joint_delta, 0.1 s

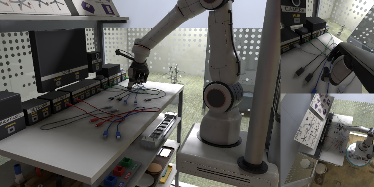R joints 19 3 123 -58 35 89, 572 -237 50, 25 7 -97, 28 -96 0, 14, tips 24 42 155, 25 92 156, 9 62 105, -14 57 94, -30 55 84. Torso joints 442. Base. Camera 2 884 415, 39 -87 -30, -91 -41 -1

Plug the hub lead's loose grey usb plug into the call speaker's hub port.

R542463535602430337501i500500500m500500500r500501499l500500500 B500500500
